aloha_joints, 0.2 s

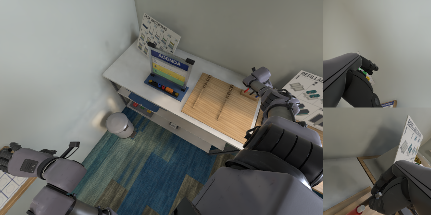R joints -18 60 39 37 -59 107, 48 -886 106, -5 -5 -100, -71 -71 6, 9, tips 15 34 125, 21 57 126, 5 57 125, -11 40 66, -27 38 59. L joints 9 4 132 149 66 -149, 560 273 397, 65 28 -71, -56 -45 -69, 96, tips 15 12 123, 26 -105 124, 5 -106 125, -16 -106 122, -40 -102 103. Torso joints 579. Base. Camera 202 -42 869, 29 -28 -92, -70 -71 0
[0.153, 0.077, 2.300, 2.597, 1.156, -2.602, 1.00, 0.015, 0.012, 0.123, 0.026, -0.105, 0.124, 0.005, -0.106, 0.125, -0.016, -0.106, 0.122, -0.040, -0.102, 0.103, -0.311, 1.052, 0.676, 0.654, -1.029, 1.876, 0.09, 0.015, 0.034, 0.125, 0.021, 0.057, 0.126, 0.005, 0.057, 0.125, -0.011, 0.040, 0.066, -0.027, 0.038, 0.059, 0.579, 0.000, 0.000, 0.000]

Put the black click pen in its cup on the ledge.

[0.152, 0.076, 2.300, 2.597, 1.155, -2.602, 1.00, 0.015, 0.012, 0.123, 0.026, -0.105, 0.124, 0.005, -0.106, 0.125, -0.016, -0.106, 0.122, -0.040, -0.102, 0.103, -0.325, 1.058, 0.688, 0.664, -1.032, 1.883, 0.00, 0.016, 0.047, 0.120, 0.020, 0.048, 0.123, 0.005, 0.053, 0.123, -0.011, 0.040, 0.063, -0.027, 0.038, 0.056, 0.579, 0.000, 0.000, 0.000]
